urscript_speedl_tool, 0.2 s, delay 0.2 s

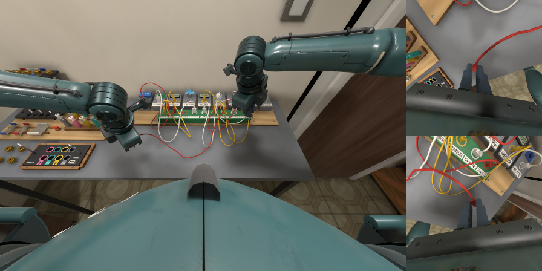R 158 337 367, 27 94 20, 61 -33 72, 10. L -241 381 272, -26 94 21, 62 33 -71, 10. Base. Head 0 52. Camera 475, 0 79 62, 100 0 0

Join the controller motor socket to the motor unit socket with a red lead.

speedl(in_tool([0.245, -0.048, 0.002, 0.02, 0.60, 0.81]), a=5) # right
rq_move(255) # right
speedl(in_tool([0.045, -0.057, 0.018, 0.00, 0.64, -0.84]), a=5) # left
rq_move(255) # left
set_base([0.000, 0.000, 0.00])
set_head([0.00, 0.00])
